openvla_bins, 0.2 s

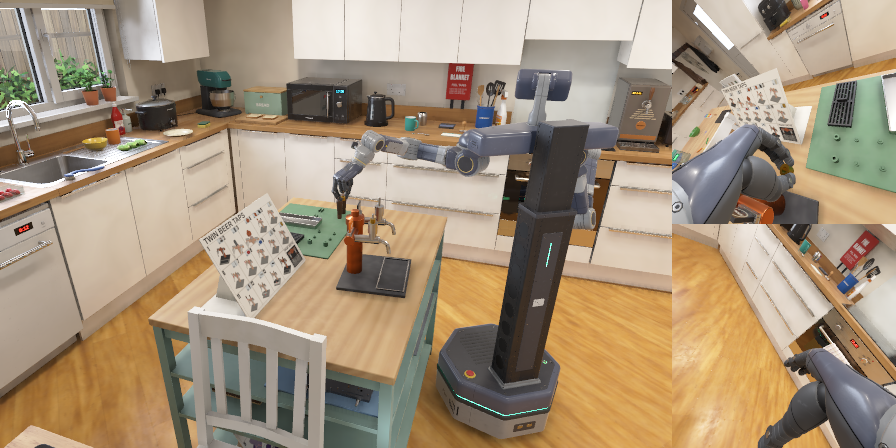R 1070 -165 2180, 0 91 42, -21 -41 89, 96, tips 15 -12 123, 21 106 124, 4 106 125, -13 107 122, -28 104 102. L 27 -107 1757, 0 91 42, 92 -16 35, 8, tips 15 -35 125, 23 -57 125, 6 -60 125, -10 -43 56, -22 -42 51. Base. Camera 877, 0 -91 -42

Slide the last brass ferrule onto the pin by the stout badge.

128 128 128 128 128 128 255 128 128 128 128 128 128 128 128 128 128 128 128 128 128 128 152 121 101 128 113 120 0 128 128 128 128 128 128 128 128 128 128 128 128 128 128 128 128 128 128
